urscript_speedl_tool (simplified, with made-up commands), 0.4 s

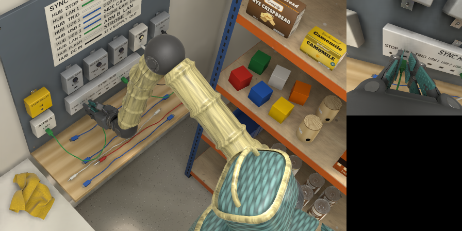R -175 1523 1054, -65 43 63, 70 0 72, 16. Base. Camera 1696, 9 82 56, 99 -11 0

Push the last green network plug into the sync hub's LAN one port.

speedl(in_tool([0.009, -0.001, 0.022, 0.00, 0.00, 0.00]), a=5)
rq_move(255)
set_base([0.000, 0.000, 0.000])
